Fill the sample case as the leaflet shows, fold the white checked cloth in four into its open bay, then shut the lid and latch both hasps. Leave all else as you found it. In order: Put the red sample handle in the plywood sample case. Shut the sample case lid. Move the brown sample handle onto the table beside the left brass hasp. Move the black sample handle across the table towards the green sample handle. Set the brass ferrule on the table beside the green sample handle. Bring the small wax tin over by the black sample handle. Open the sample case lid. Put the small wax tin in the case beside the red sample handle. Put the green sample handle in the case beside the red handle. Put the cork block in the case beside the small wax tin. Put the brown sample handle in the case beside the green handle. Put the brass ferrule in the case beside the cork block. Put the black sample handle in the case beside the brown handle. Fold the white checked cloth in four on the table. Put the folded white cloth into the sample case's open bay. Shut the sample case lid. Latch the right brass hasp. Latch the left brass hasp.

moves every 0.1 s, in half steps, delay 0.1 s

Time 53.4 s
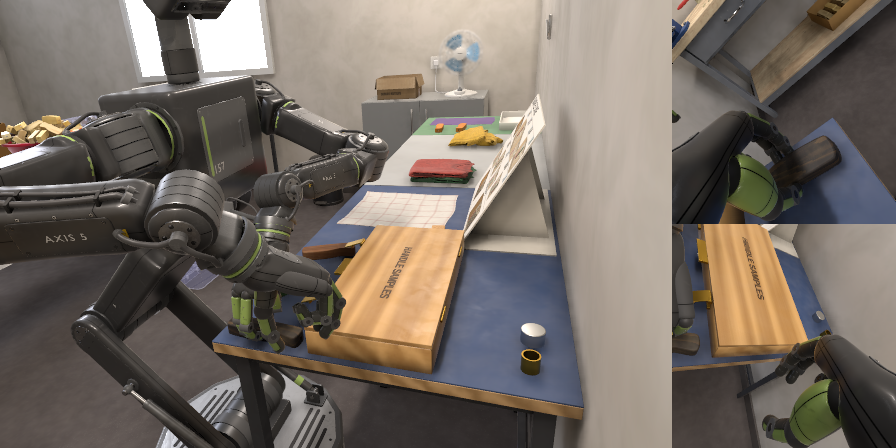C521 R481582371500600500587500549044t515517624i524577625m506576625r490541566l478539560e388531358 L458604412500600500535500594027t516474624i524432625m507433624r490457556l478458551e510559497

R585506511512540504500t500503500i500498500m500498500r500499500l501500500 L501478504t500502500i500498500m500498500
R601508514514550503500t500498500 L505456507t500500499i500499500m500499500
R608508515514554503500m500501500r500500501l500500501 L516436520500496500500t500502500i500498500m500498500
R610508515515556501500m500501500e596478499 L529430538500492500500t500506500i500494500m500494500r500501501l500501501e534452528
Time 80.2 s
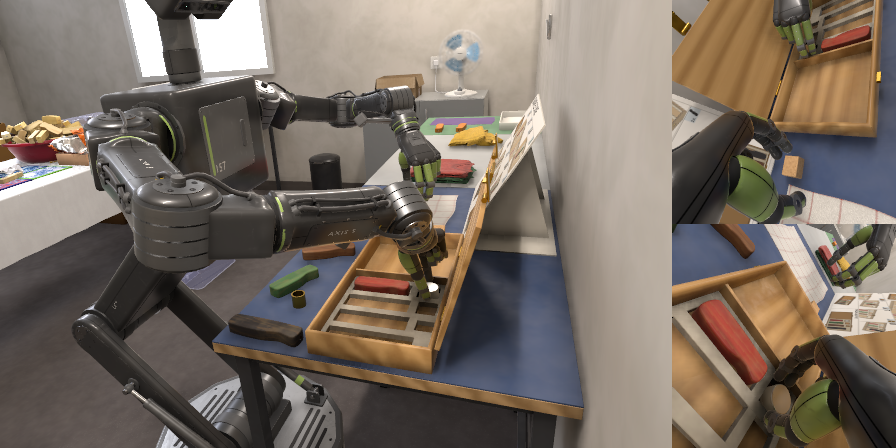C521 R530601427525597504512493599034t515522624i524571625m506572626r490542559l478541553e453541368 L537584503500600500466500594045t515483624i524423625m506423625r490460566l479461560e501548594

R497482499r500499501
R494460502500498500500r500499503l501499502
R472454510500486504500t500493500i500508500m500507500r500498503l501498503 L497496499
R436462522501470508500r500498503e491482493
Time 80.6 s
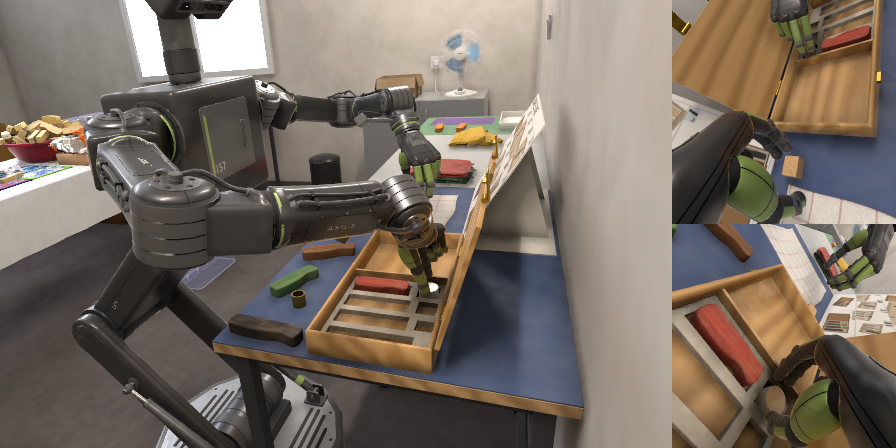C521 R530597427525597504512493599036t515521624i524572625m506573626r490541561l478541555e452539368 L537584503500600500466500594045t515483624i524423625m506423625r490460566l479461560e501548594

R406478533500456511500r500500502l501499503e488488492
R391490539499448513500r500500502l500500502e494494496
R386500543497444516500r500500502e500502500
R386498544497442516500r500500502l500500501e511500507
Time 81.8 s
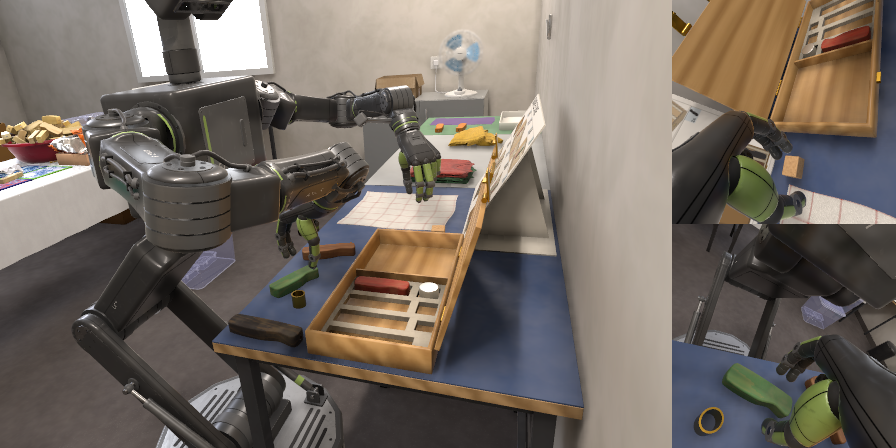C521 R475592448494600506430491571050t515514624i524579625m506580626r490540566l479539559e456537370 L537584503500600500466500594045t515483624i524423625m506423625r490460566l479461560e501548594

hold
R491504503
R478514508
R474524510
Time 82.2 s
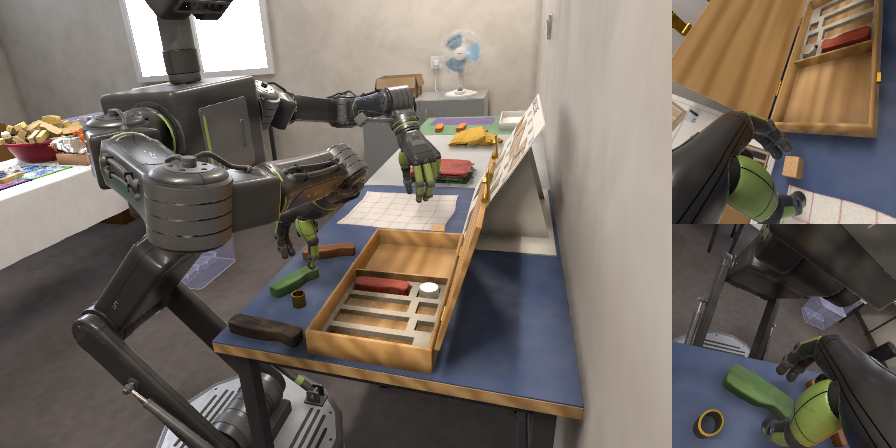C521 R474593448494600506430491571050t515514624i524579625m506580626r490540566l479539559e456537370 L537584503500600500466500594045t515483624i524423625m506423625r490460566l479461560e501548594

R478532508
R485536506
R494538500
R497528499
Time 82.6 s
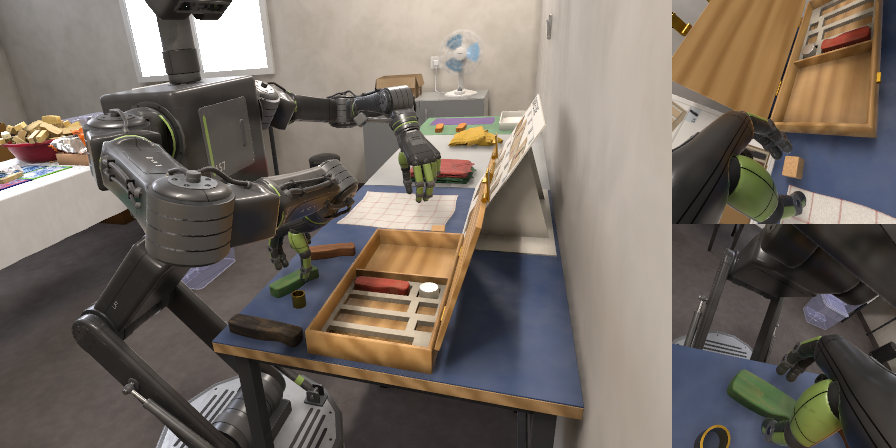C521 R470600450494600506430491571050t515514624i524579625m506580626r490540566l479539559e455541370 L537584503500600500466500594045t515483624i524423625m506423625r490460566l479461560e501548594

R497512499
Re503494501
hold
Rt500512500i500488500m500488500
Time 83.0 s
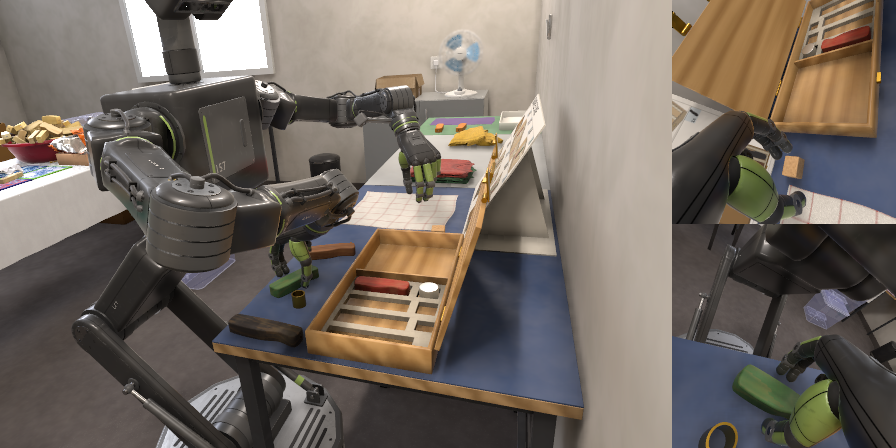C521 R470603450494600506430492571050t515514624i524579625m506580626r490540566l479539559e455542370 L537584503500600500466500594045t515483624i524423625m506423625r490460566l479461560e501548594

hold
Rt500511500i500489500m500489499
Rt500503500i500495500
Rt501504499i500498499m500497499
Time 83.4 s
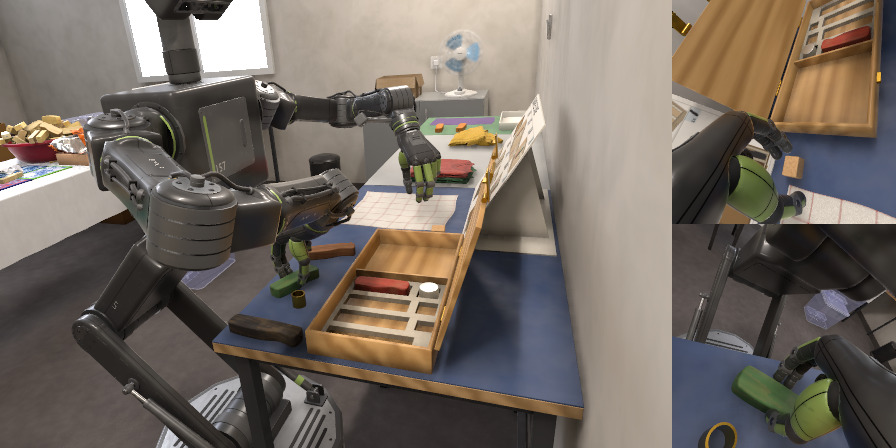C521 R470603450494600506430491571029t515524625i524568626m506568626r490540566l479539559e456542370 L537584503500600500466500594045t515483624i524423625m506423625r490460566l479461560e501548594

Rt502517495i499492498m499492497r500500498l500501498
Rt503528491i498488496m499487495r500500497l501500497
Rt502526491i498487496r500500497l501500497
Rt502525492i498486496m500486495r500500497l501501498
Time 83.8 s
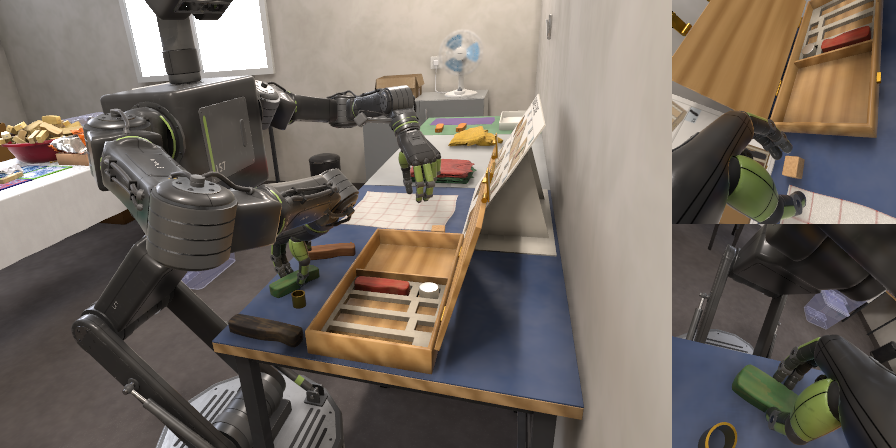C521 R470603450494600506430491571026t515526624i524567625m506567625r490540564l479539557e456542370 L537584503500600500466500594045t515483624i524423625m506423625r490460566l479461560e501548594

Rt502523493m500487496r500500497l500500498
Rt502522493i499488497m500488496r500500497l500500498
Rt501521494i499489497m499489496r500500497l500500498
Rt501518495i499491498m499491497r500500497l500501498
R498488501t501515496i499492498m499492497l500501498
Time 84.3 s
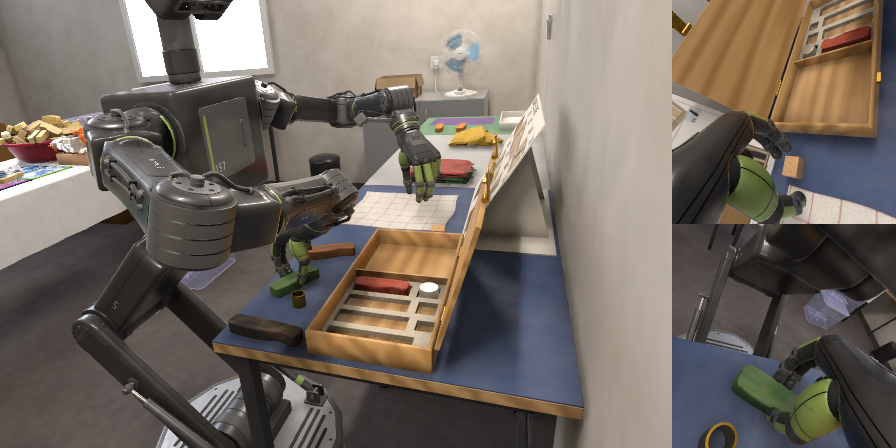C521 R470603450494600506430491571026t515526624i524567625m507567625r490540560l479540554e455542370 L537584503500600500466500594045t515483624i524423625m506423625r490460566l479461560e501548594

R498468501t501514496r500501498l500501498
R506446493500506500500i499493498m500493497
R519432482500516500500t500513497m500493498l500501499
R536440472500530500500t501515496i499492498r499501499
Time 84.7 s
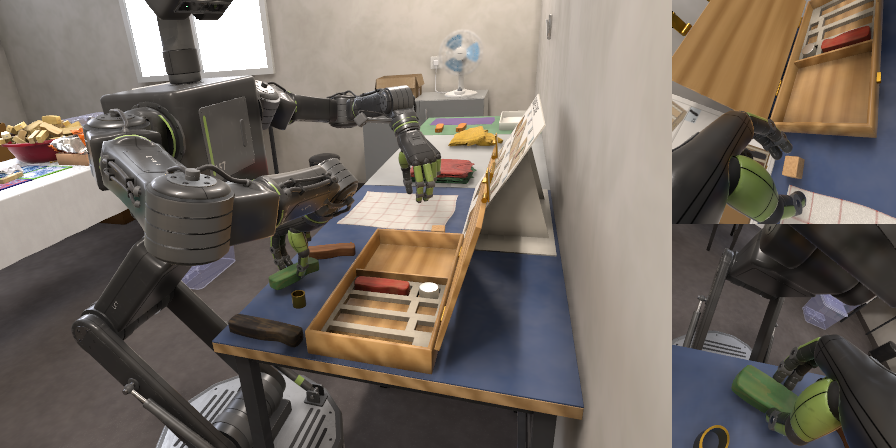C521 R471597449494600506431491572027t515525624i524567625m506566625r491541557l479541552e455539370 L537584503500600500466500594045t515483624i524423625m506423625r490460566l479461560e501548594

R552466462500546500500t501517495m500492497e461478474
R560488454500554500500r499501499e459486477
R563496451500556500500t501517496r500502499e460490479
R564498453500556500500i499491498
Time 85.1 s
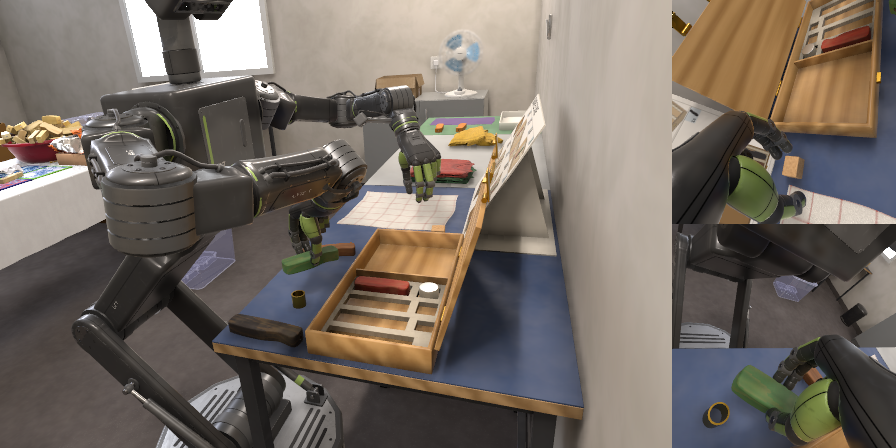C521 R482589442496600508456491589026t515525624i524567625m506567625r490541556l478542551e447534364 L537584503500600500466500594045t515483624i524423625m506423625r490460566l479461560e501548594

R564498453500556500500
R562498454499554498500
R562498455499554498500
R561502458499552498500e485492493
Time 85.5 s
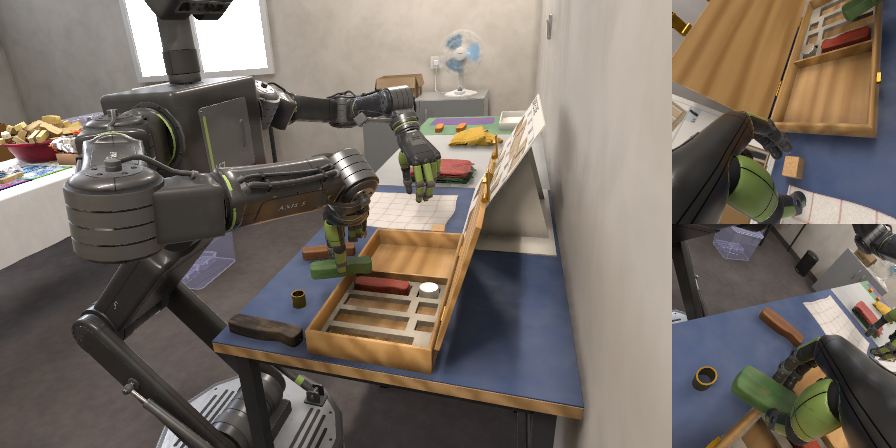C521 R496589431499600509496491600026t515525624i524566625m506566625r490543556l478542551e440534361 L537584503500600500466500594045t515483624i524423625m506423625r490460566l479461560e501548594

R554508461500548500500t501516496i499493498m500493498
R538520471500534500500
R520534484499518498500t501515496
R505534496
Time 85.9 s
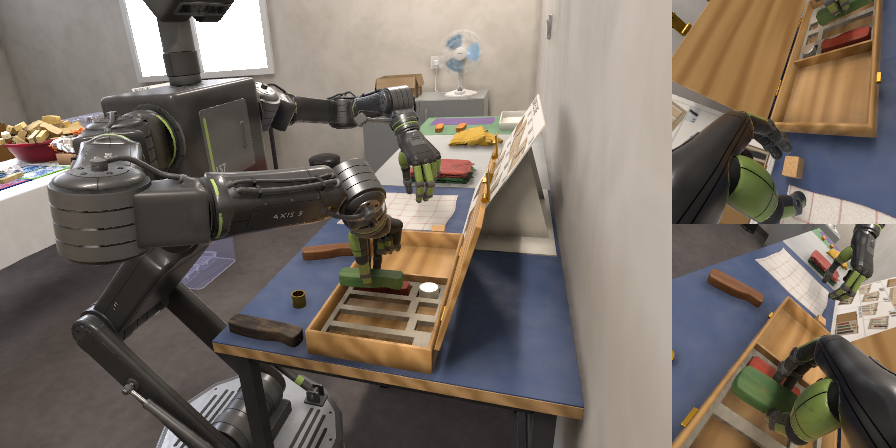C521 R507591423502600509529491595027t515525624i524567625m507567625r490543556l478542551e438534360 L537584503500600500466500594045t515483624i524423625m506423625r490460566l479461560e501549594

R500516500499502498500
hold
hold
R496500501499504498500
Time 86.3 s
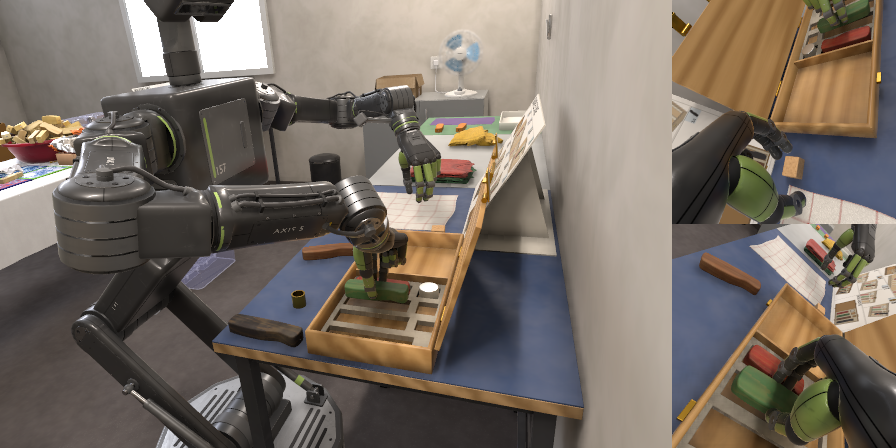C521 R508596423503600508532491594027t515525624i524567625m507567626r490543556l478542551e438536360 L537584503500600500466500594045t515483624i524423625m506423625r490460566l479461560e501549593

R498502501499506496500
R498506501
R498510501
R498512501
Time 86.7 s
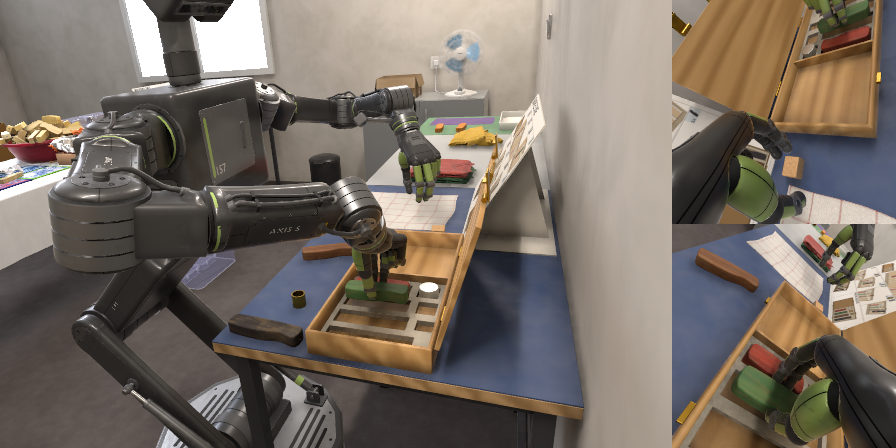C521 R509597423505600507534492594027t515525624i524567625m507567626r490543556l478542551e437536360 L537584503500600500466500594045t515483624i524423625m506423625r490460566l479461560e501549594

R498512501
R498510501
R497510499
hold
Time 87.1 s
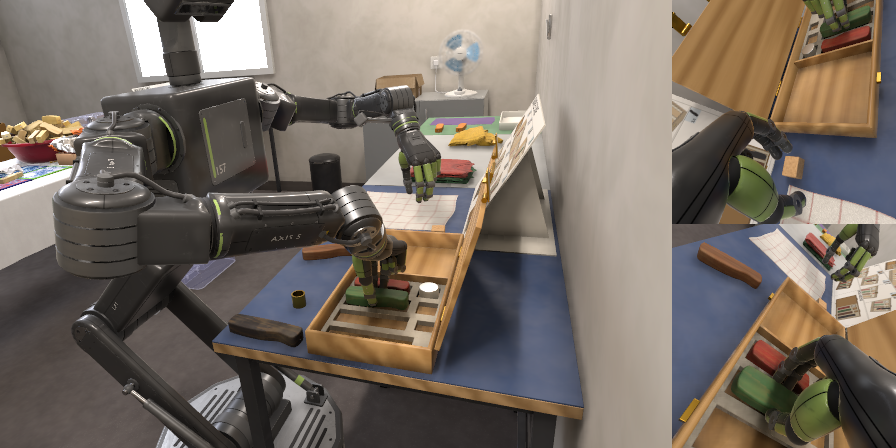C521 R508600423505600507534492594027t515525624i524567625m507567626r490543556l478542551e437537360 L537584503500600500466500594045t515483624i524423625m506423625r490460566l479461560e501549593

hold
R498498501
hold
Rt501511498i499495499m499495499 L500500500500502500500t500503500i500497500m500497500
Rt500504499i500498499m500498499 L506504498500510496500
